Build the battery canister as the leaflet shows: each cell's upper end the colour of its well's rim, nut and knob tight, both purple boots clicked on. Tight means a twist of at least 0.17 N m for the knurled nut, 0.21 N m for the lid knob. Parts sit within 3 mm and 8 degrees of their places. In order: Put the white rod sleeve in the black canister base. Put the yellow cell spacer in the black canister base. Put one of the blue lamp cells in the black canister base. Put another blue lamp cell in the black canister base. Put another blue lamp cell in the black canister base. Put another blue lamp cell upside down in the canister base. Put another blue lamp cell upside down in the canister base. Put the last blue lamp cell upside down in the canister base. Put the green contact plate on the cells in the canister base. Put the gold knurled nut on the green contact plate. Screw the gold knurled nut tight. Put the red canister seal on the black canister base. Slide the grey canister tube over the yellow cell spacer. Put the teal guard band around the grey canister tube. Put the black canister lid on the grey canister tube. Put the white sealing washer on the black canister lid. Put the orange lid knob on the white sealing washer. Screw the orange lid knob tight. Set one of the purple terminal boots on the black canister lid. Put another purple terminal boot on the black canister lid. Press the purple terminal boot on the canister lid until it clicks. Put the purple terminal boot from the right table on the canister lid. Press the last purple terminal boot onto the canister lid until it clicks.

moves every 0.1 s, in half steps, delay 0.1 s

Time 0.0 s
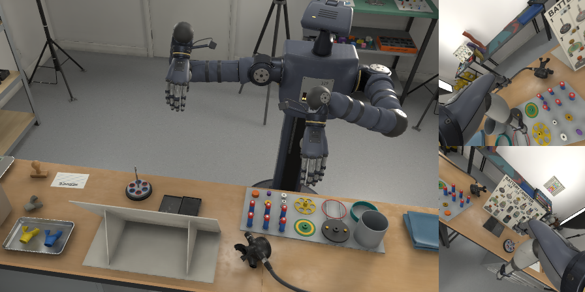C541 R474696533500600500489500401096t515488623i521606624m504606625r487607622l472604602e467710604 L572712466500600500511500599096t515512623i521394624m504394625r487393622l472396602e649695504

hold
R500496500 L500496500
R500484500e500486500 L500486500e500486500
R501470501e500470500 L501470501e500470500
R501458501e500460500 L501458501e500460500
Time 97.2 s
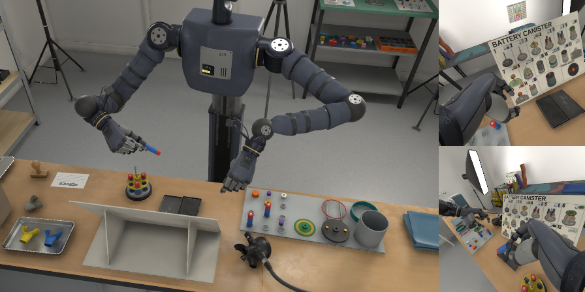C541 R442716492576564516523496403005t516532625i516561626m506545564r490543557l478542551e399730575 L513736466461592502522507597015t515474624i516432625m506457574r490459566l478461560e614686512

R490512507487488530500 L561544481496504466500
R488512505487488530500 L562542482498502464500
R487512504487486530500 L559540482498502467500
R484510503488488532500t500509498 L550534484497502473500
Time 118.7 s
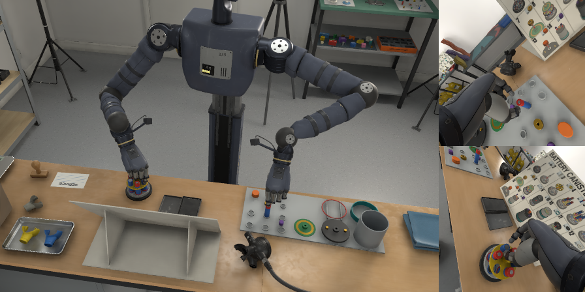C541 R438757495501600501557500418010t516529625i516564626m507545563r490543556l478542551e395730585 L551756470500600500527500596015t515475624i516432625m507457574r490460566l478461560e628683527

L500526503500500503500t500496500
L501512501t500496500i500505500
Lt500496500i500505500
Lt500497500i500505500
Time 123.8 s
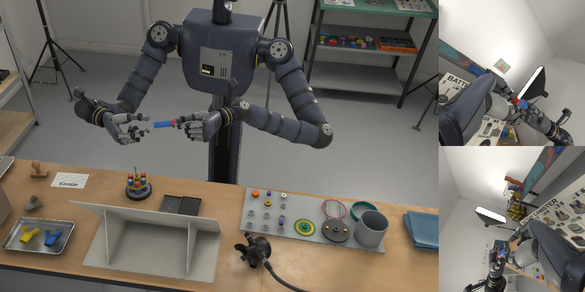C541 R452677471598480502509532406015t515525625i516568626m507543574r490540566l479539559e413730557 L474677473400503492493520598005t516468624i516441625m507455562r490457556l478458551e593714509

R525502504500500497500t500505500i500494500e515510502
R515500502t500506500i500493500
R507500502i500493500
Rt500505500i501492500
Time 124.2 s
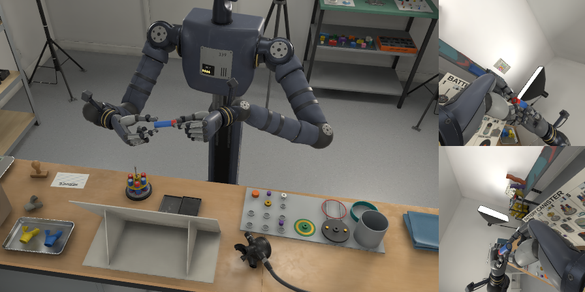C541 R457678472597477503511532406010t515529625i516564626m507543574r490540566l479539559e417732557 L475677473400503492493520598005t516468624i516441625m507455562r490457556l478458551e593714509

Rt500505500i501492500
Rt500504499i501494498
Rt501511496i502489495m500500498r500500498l500500498
Rt502517493i503483492m500500497r500500497
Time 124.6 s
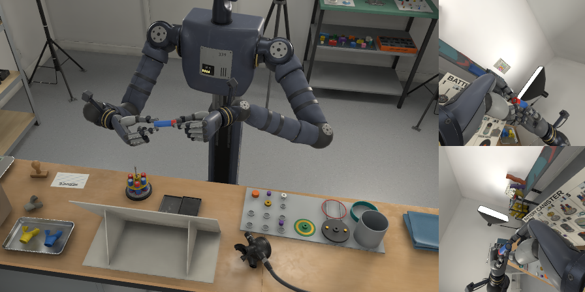C541 R457678472597477503511532406006t515530625i516559627m507543574r490540566l479539559e417733557 L475677473400503492493520598005t516468624i516441625m507455562r490457556l478458551e593714509

Rt502518494m500500497l501500497
Ri502482493m500500497r500500497
Rm500500497r500500497l501501498
Rm500500497l501501498 Lt502488496i501512496
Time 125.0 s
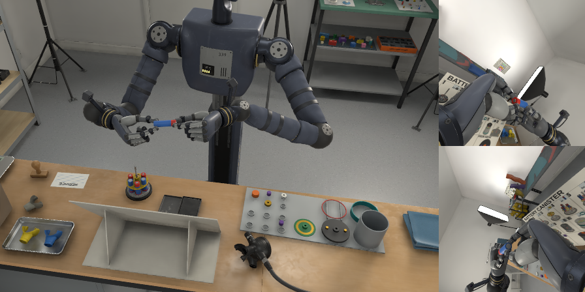C541 R457678472597477503511532406004t515532624i516559626m507543571r490540563l479539556e417733557 L474677473400503492493520598005t516468624i517441625m507455562r490457556l478458551e593714509

Rm500500497r500500497l500500498 Lt500496499i500504499
Rm500500497l500500498 Lt500501500i500499500
Lt500502500i501498500
Rm500500497r500501497l500501498 Lt500503500i500497500
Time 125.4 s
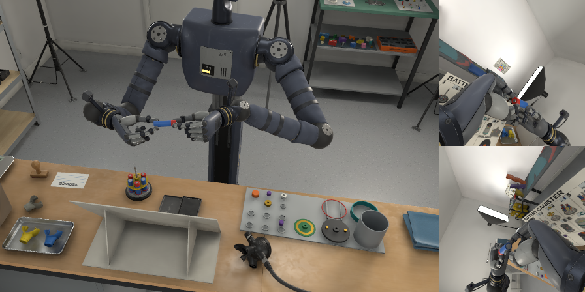C541 R457678472597477503511532406004t515532624i516558625m507544567r490540560l479540554e417733557 L475677473400503492493520598007t516469624i516440626m507455562r490457556l478458551e593714509

Lt500504500i500496500
Lt500505500i499494500m500501505r500500503l500502504
Rm500501498r500501499l500501499 Lm500502507r500501504l500501503
Lt499501500m499501508r500502507l501502506
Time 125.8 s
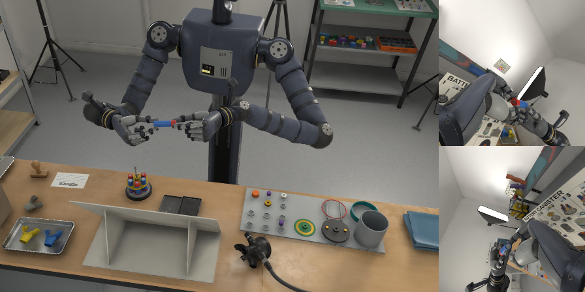C541 R457678472597477503511532406004t515532624i516558625m507544564r490541557l478541552e417733557 L475677473400503492493520598014t516474624i516435626m507455563r490457556l478459552e593714509

Lm499500506r500501504
Rr500502499 Lm500500502r500499504l500500503
Lm500500502r500500502l500500502
Lm500500502r500500502l500500502
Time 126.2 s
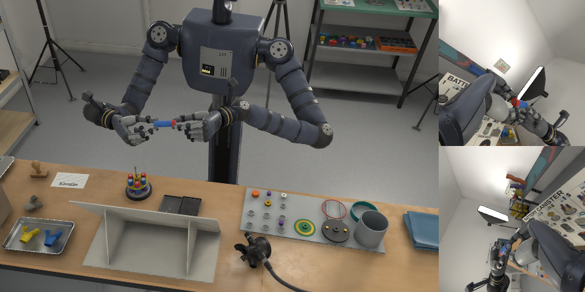C541 R457678472597477503511532406005t515532624i516558625m507545563r490542556l478542551e417733557 L475677473400503492493520598016t515475624i516432626m506457571r490459563l479461557e593714509

hold
Lm500500502r500501501
Lr500501501
hold
R497500500 L504500502
R477506502500500503500 L525502501500500497500e534486508
R459516505500500508500 L551510503500502494500i499501500e563472519
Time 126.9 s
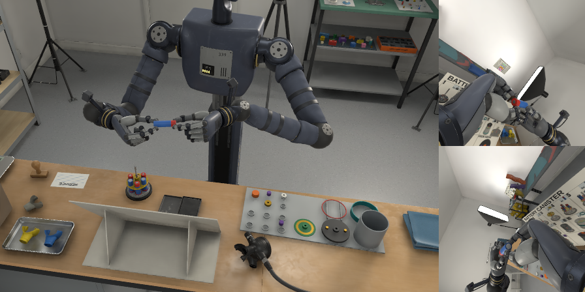C541 R457678472597477503511532406005t515532624i516558625m507545563r490543556l478542551e417733557 L475677473400503492493520598015t515475624i516432626m506457574r490460566l478461559e593714509

R468534512497500521500 L564536499499504484500t500499500i499500500e582458531
R487548522497500532500 L567564494497506473500e588446539
R498554528497500535500 L567576491498508467500
R500556530498500537500 L564578491499508466500
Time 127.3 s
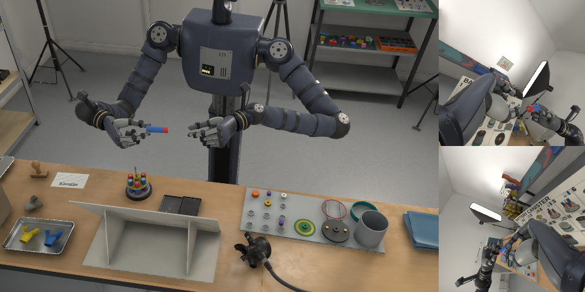C541 R451686475600492503506532405005t515532624i516558625m507545563r490543556l478542551e411732561 L488685473401515495498521598015t515474624i515432626m506457574r490460566l478461559e610705515

R497556527498500537500 L563576489499508466500
R497556527497500535500 L564578488499508466500
R497554527497500535500 L567574488498508467500
R497552527498500537500 L571570490498506467500
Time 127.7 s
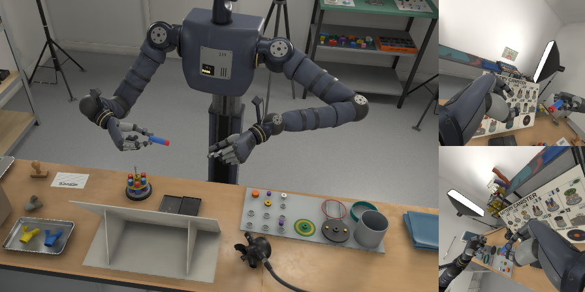C541 R450700481598519503497530405005t515532624i516558625m507545563r490543556l478542551e405732568 L502704470408540500509521597015t515474624i515432626m506457574r490460566l478461559e623692523

R494548527496500538500 L574568490498506467500
R491548526498500537500 L576566489498508467500
R489546526497500535500 L577564487499508469500
R487544525497500535500 L577562487499506469500
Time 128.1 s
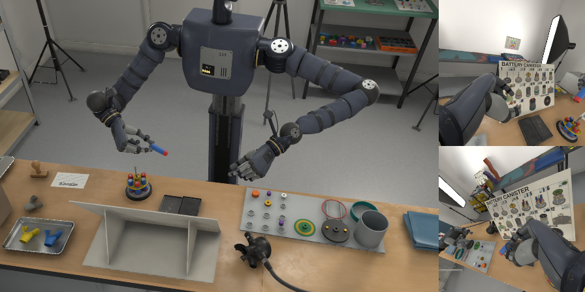C541 R449712487589546502488526404005t515532624i516558625m507545563r490543556l478542551e400731575 L519720468421561504520520596015t515474624i515432626m506457574r490460566l478461559e630681529

R484542525498500537500e488492513 L579562489498506467500e509460513
R483540526498500537500e482494524 L581562489498508467500e508474515
R481540527497500535500 L583558488497508470500
R480538526497500535500 L583558490500506470500
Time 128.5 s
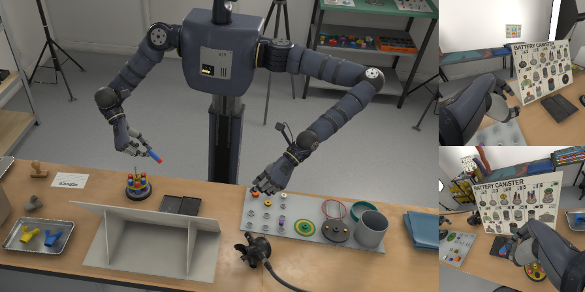C541 R445723493573569500481520404005t515532624i516558625m507545563r490543556l478542551e396730581 L538734465437578506528516595015t515474624i515432626m506457574r490460566l478461559e632673533

R477536526497500535500 L584556489499506469500
R475534525498500537500 L586556488497508470500
R473534524496500538500 L586554488499508472500
R476534524497500535500 L584554486499506472500
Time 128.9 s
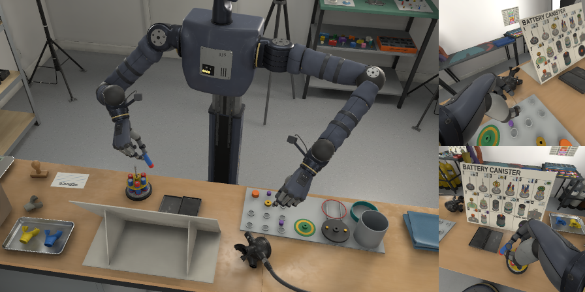C541 R439732498551586499477512404005t515532624i516558625m507545563r490543556l478542551e391727587 L557747462456590507536510593015t515474624i515432626m506457574r490460566l478461559e634674536

R476536524497500535500 L584554486497506470500
R476536524497500535500 L583550488499506472500
R480538520498500528500 L566538489498504477500
R488538513499500517500 L547528493499504484500
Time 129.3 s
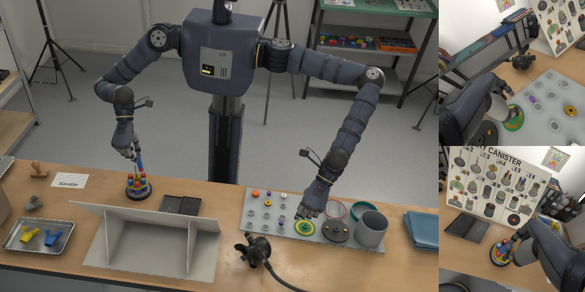C541 R433740504525597496474503403005t515532624i516558625m507545563r490543556l478542551e388725593 L577759459477597508541502591015t515474624i515432626m506457574r490460566l478461559e634675537

R495524507500500508500 L524514497498502491500
R499508501 L507504499
hold
hold
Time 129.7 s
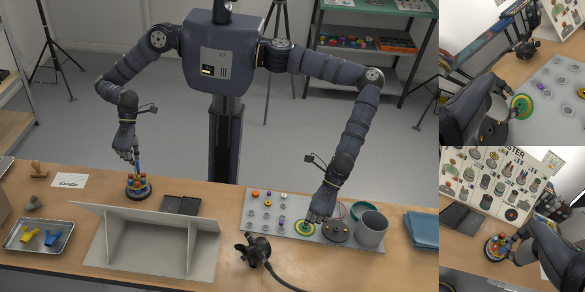C541 R431746505517598496474500403005t515532624i516558625m507545563r490543556l478542551e388726596 L583763458484598507543500590015t515474624i515432626m506457574r490460566l478461559e634675536

hold
R500502500
R496506498500500497500
R493508498502500496500
R493510498503500495500
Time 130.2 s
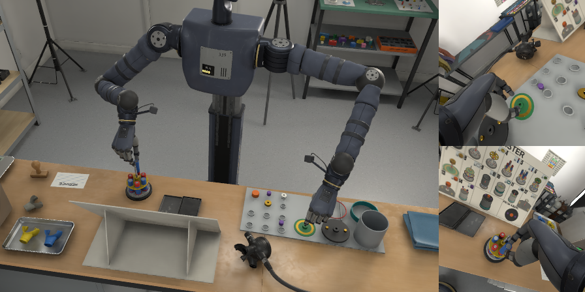C541 R430746505518598496474500403005t515532624i516558625m507545563r490543556l478542551e388726597 L584763458484598507543500590015t515474624i515432626m506457574r490460566l478461559e634675536

R496510498
R500510500
R500510500t501518495i503483494
R500510500
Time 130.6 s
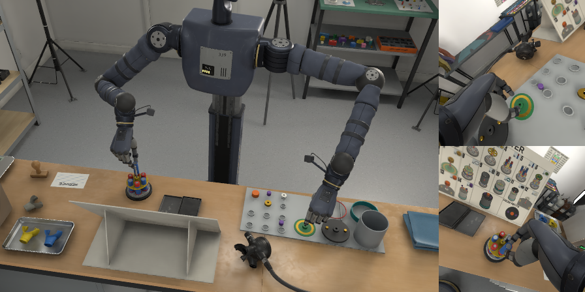C541 R429749505520598497474502403005t515532624i516558625m507545563r490543556l478542551e388726597 L583763458484598507543500590015t515474624i515432626m506457574r490460566l478461559e634675536

R500512500
R500512500
R500510500
R500510500
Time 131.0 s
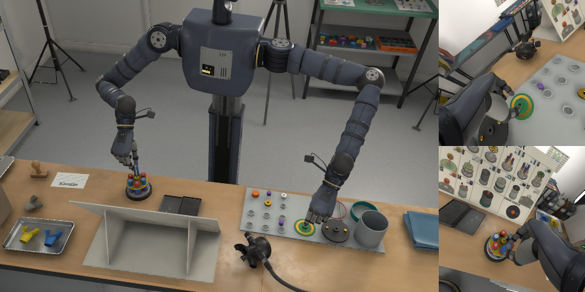C541 R429751505520598497474502403004t515532624i516559626m507545563r490543556l478542551e389727598 L583763458484598507543500590015t515474624i515432626m506457574r490460566l478461559e634675536

R501510501
R501510501
R500510500
R500510500
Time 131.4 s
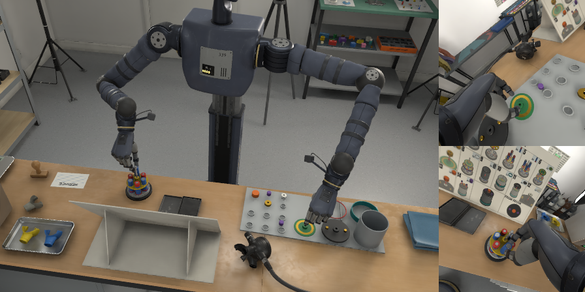C541 R430754505520598497474502403004t515532624i516559626m507545563r490543556l478542551e389727599 L583763458484598507543500590015t515474624i515432626m506457574r490460566l478461559e634675536

R500510500
R500510500
R500510500
R500510500
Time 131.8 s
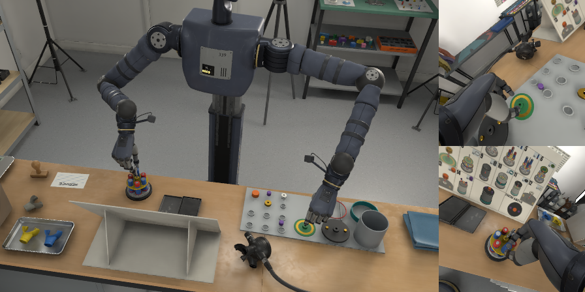C541 R430756505520598497474502403004t515532624i516559626m507545563r490543556l478542551e390728600 L583763458484598507543500590015t515474624i515432626m506457574r490460566l478461559e634675536

R499508501
hold
hold
R500500500
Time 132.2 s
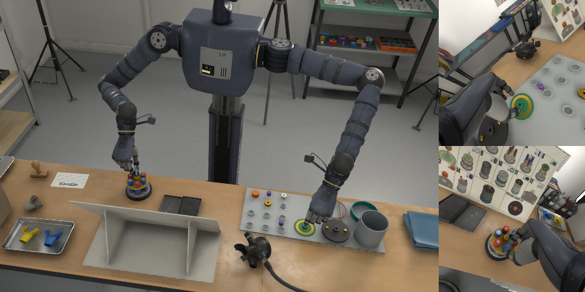C541 R429758505520598497474502403004t515532624i516559626m507545563r490543556l478542551e390728601 L583763458484598507543500590015t515474624i515432626m506457574r490460566l478461559e634675536

hold
Rt501509497i502491497
Rt500500501i500499500
Rt500498500i500501500
Rt500498500i499503500
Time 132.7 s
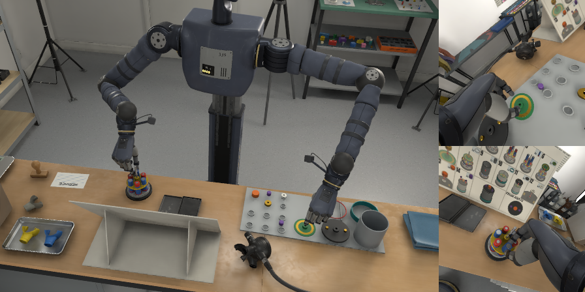C541 R429758505520598497474502403005t515532625i516560626m507545563r490543556l478542551e390728601 L583763458484598507543500590015t515474624i515432626m506457574r490460566l478461559e634675536

Rt500497499i499504499
Rt500497500
Rt500498500
Ri500502500
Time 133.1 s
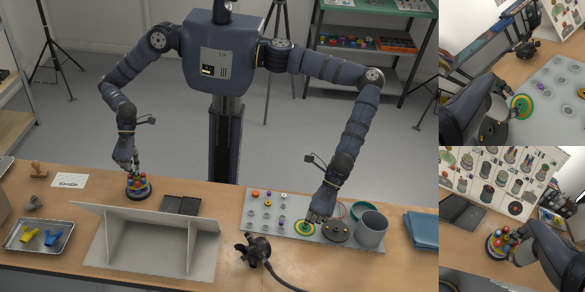C541 R430758505520598497474502403010t515528624i515563625m507545563r490543556l478542551e390728601 L583763458484598507543500590015t515474624i515432626m506457574r490460566l478461559e634675536

Ri500502501
hold
hold
hold
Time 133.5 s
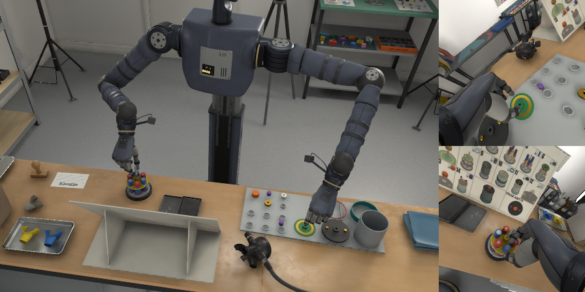C541 R430758505520598497474502403012t515528625i515565626m507545563r490543556l478542551e390728601 L583763458484598507543500590015t515474624i515432626m506457574r490460566l478461559e634675536

R504498504t500501500i499501500
R509496508t500505500i500494500m499499512r500497510l501497509
Rt501506500i501492499
Rt500506500i501491499
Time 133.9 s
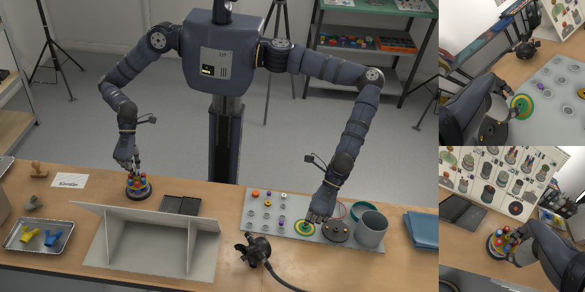C541 R431757506520598497474502403010t515529625i515565626m507544565r490542558l478541553e390728601 L583763458484598507543500590015t515474624i515432626m506457574r490460566l478461559e634675536

Rt500505500i501494500l500500502
Rt500505500i500499500
Rt500505500
Rt500506500
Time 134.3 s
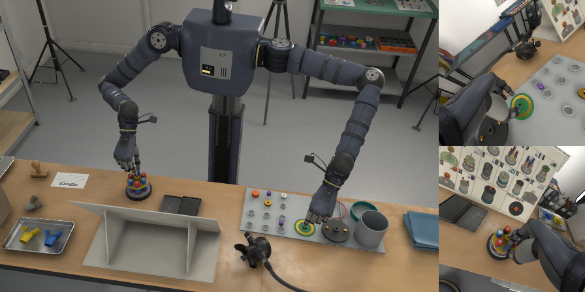C541 R431757506520598497474502403001t515535625i516558626m506544574r490540566l479539560e390728601 L583763458484598507543500590015t515474624i515432626m506457574r490460566l478461559e634675536

Rt500506499
Rt500504499i501495499
Rt501507497i502490497m500500498r500500499l500500499
Rm500500497r500500497l500500498
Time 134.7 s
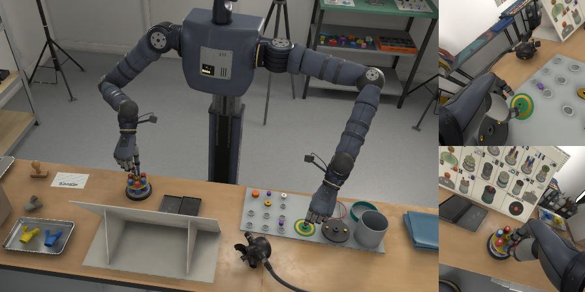C541 R431757506520598497474502403000t515540625i516559626m506544575r490540566l479539560e390728601 L583763458484598507543500590015t515474624i515432626m506457574r490460566l478461559e634675536

Rt500506498i501492498r500500498
Rt500502499i500497499
Rt500495500i499504500m500500501r500500502l501500501
Rt500489500i499509500m500500502l500500502
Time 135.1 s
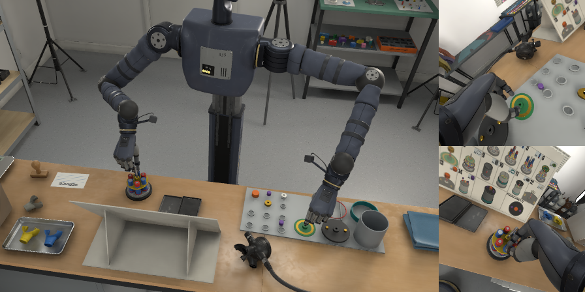C541 R431757506520598497474502403000t515540624i517555625m506544572r490540563l479539558e390728601 L583763458484598507543500590015t515474624i515432626m506457574r490460566l478461559e634675536

Rt500488500i499510500
Rt500492500i499509500m500500501r500500501
Ri499507500
hold
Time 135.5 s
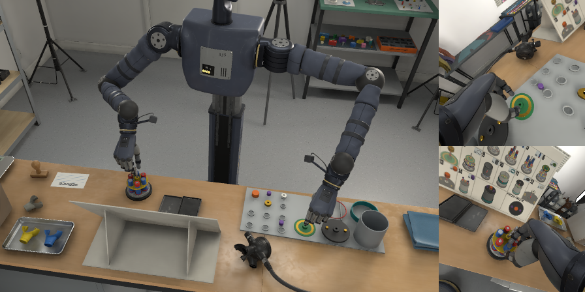C541 R431757506520598497474502403009t515529624i516564625m506544574r490540565l478539560e390728601 L583763458484598507543500590015t515474624i515432626m506457574r490460566l478461559e634675536

R500500500i499500500
Ri500498501
hold
Ri500498500
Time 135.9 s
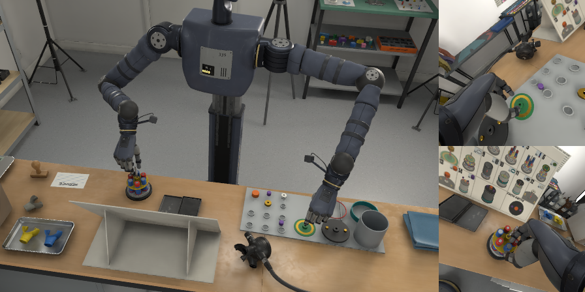C541 R431757506520598497474502403011t515528624i515566626m506544574r490540566l478539560e390728601 L583763458484598507543500590015t515474624i515432626m506457574r490460566l478461559e634675536

hold
hold
L500520500
L500538500
L500544500501500499500
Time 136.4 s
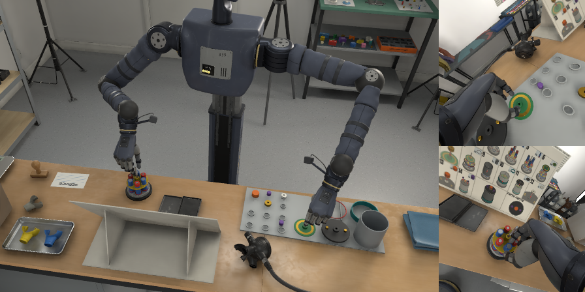C541 R431757506520598497474502403011t515528624i515565625m506544574r490540566l478539560e390728601 L583766458484598507543500590015t515474624i515432626m506457574r490460566l478461559e633676535

L500538500t500497500i500505500e488506478
L500524500t500496500i501506500e491504484
L500510500i501506500e496502493
Lt500497501i501506500e500498500
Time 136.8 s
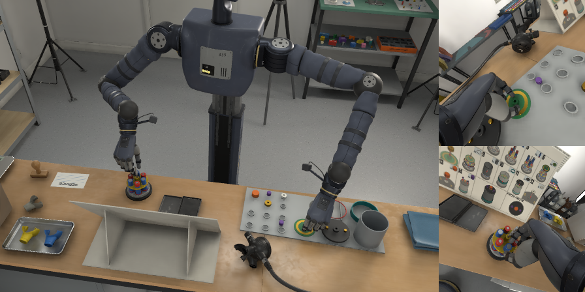C541 R431757506520598497474502403011t515528624i515565625m506544574r490540566l478539560e390728601 L583773458484598508543499590009t515471624i515436626m506457574r490460566l478461559e631677531

Lt500497500i500506500
L500502500t500496500
Lt500498499i500503499
Lt500492498i501509497m500500499r500500499
Lt501485495i502514494m500500497r500500497l501500497
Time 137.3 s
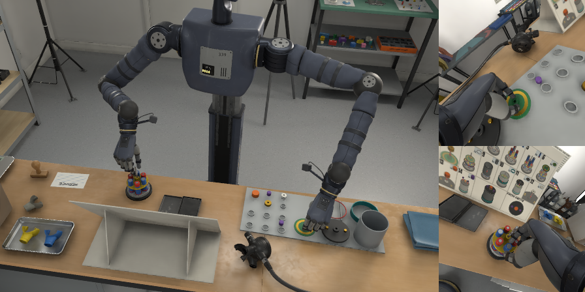C541 R431757506520598497474502403011t515528624i515565625m506544574r490540566l478539560e390728601 L583773458485599508543500590006t515470625i516440626m506457574r490460566l478461559e631677531

Lt501482494i503518493
Lm500500497r500500497
R500496500 L499496501m500500497r500500497l501500498
R496474501500502500500 L493476501m500500497l500500498
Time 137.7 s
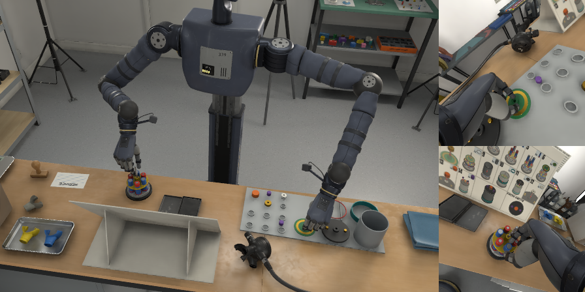C541 R431757506520598497474502403011t515528624i515565625m506544574r490540566l478539560e390728601 L583773458485599508543499590004t515468624i516441625m506457571r490460562l479461556e631677531

R486450505501506501500 L480456505t502483495m500500497r500500497l500500498
R454446514503514503500 L448456514500502500500m500500497l500500498
R421456523504524504500 L415468522500504500500m500500497r500499497l500499498
R405464526504528504500 L399476526500504500500
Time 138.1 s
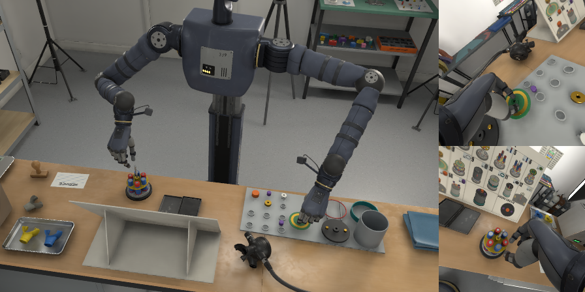C541 R424747508518598497466503406011t515528624i515565625m506544574r490540566l478539560e387725601 L575766460485599508544500590004t514468624i516442625m507456567r490460559l479460554e632675533

R402468526505530506500 L397478525501504501500m500500497l500499498
R402468526504530507500 L399478526r499499499
R405466529504530507500 L399478526500502500500
R406464530505530506500 L401480527500504500500m500499498r500499499l500499499
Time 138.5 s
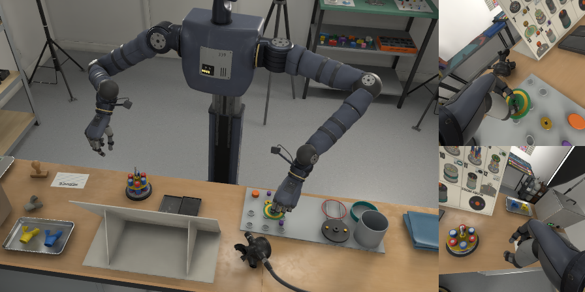C541 R402740514513599496446503416011t515528624i515565625m506544574r490540566l478539560e380715608 L553761466485598509546499589004t514468624i516442625m507456564r490459557l478459552e629675527

R405466532505530506500 L399480526
R406466533504530507500 L399478526499504501500
R406466533504530507500 L399478526r499499499
R407464535504530507500 L399478526500502500500
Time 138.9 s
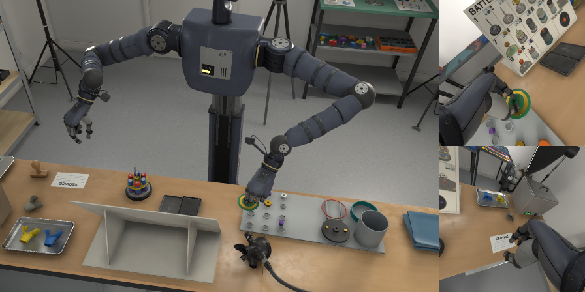C541 R380732521508600496428503431011t515528624i515565625m506544574r490540566l478539560e376704616 L530756472485598508549500587005t514468624i516442625m507455562r490458556l478458551e621678517

R407464537505530506500 L401480527500504500500e438506443
R409466536505528506500 L401480527e431504444
R413466535504528507500 L401478524500504500500e422506446
R429472529504524507500 L399480526e416504449
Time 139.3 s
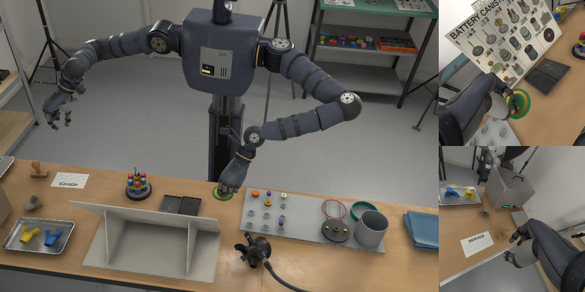C541 R360724529503600498414502449011t515528624i515565625m506544574r490540566l478539560e375699621 L508751478485598509550500586005t514468624i516442625m507455562r489457556l478458551e607680505

R451482520504516504500 L399478526500504500500
R474490510503508503500 L399478526
L402480526500504500500
L402480526e404496471
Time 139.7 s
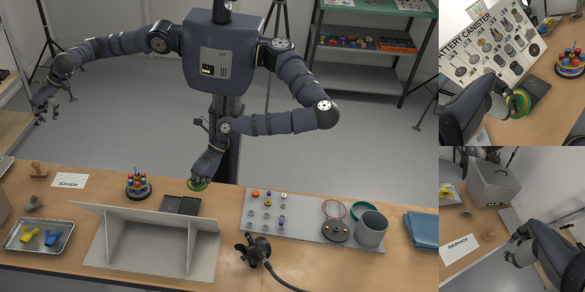C541 R350721533500600500409500459011t515528624i515565625m506544574r490540566l478539560e375697621 L485747484485598509553500585005t514468624i516442625m507455562r489457556l478458551e588681495

L401478527499502501500t503482494
L401478527499504501500
L399478526e404496492
L401478527500504500500e400492499
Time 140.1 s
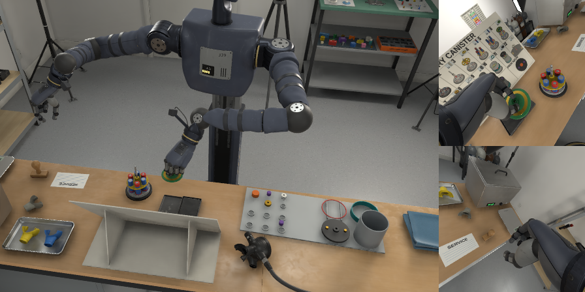C541 R350721533500600500409500459011t515528624i515565625m506544574r490540566l478539560e374697621 L463742490485598510555500584005t515468624i516441625m507455562r489457556l478458551e566681490

R501500501 L402478526e405492505
L402480526500504500500e403494512
L407480525e410492516
L428492519499502501500
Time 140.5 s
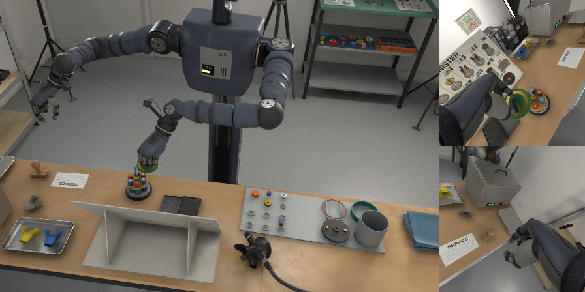C541 R351721533500600500409500459011t515528624i515565625m506544574r490540566l478539560e375697621 L441738496486599510557500582005t515468624i516441625m507455562r489457556l478458551e543680491

L456506510
L481506506
L497502503
hold
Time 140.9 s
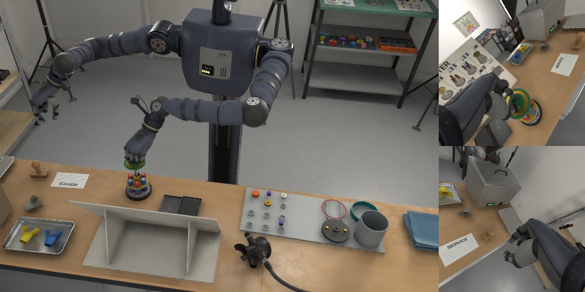C541 R350721533500600500409500458011t515528624i515565625m506544574r490540566l478539560e374697621 L432738499486599510558500582005t515468624i516441625m507455562r489457556l478458551e532680494

hold
hold
hold
L500504497
